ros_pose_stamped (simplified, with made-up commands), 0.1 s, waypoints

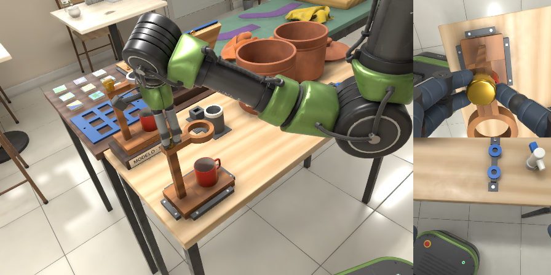R 424 -175 173, 43 25 -87, 50 -87 0, 126, tips 0 -75 146, 12 74 147, -12 74 147. L 311 531 217, -1 0 -100, 99 13 -1, 19, tips 0 19 143, 12 -17 145, -12 -16 145. Camera -232 554 628, 77 -15 -63, -29 -95 -12
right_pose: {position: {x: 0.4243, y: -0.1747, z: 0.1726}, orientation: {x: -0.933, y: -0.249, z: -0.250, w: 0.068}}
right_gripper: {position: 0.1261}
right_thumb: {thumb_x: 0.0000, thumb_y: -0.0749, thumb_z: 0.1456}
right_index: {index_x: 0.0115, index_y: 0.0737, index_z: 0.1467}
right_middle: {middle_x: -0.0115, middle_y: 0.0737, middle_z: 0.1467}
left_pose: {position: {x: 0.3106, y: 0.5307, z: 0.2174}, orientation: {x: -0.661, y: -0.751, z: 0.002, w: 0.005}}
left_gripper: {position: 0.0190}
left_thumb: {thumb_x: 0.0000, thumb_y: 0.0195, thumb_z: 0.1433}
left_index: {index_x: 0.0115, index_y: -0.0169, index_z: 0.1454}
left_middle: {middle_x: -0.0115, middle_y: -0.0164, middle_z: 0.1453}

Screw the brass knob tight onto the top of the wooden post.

right_pose: {position: {x: 0.4236, y: -0.1751, z: 0.1728}, orientation: {x: -0.933, y: -0.250, z: -0.250, w: 0.064}}
right_index: {index_x: 0.0115, index_y: 0.0736, index_z: 0.1468}
left_pose: {position: {x: 0.3112, y: 0.5304, z: 0.2185}, orientation: {x: -0.849, y: -0.528, z: 0.000, w: 0.001}}
left_gripper: {position: 0.0042}
left_thumb: {thumb_x: 0.0000, thumb_y: -0.0003, thumb_z: 0.1354}
left_index: {index_x: 0.0115, index_y: 0.0001, index_z: 0.1390}
left_middle: {middle_x: -0.0115, middle_y: 0.0006, middle_z: 0.1388}
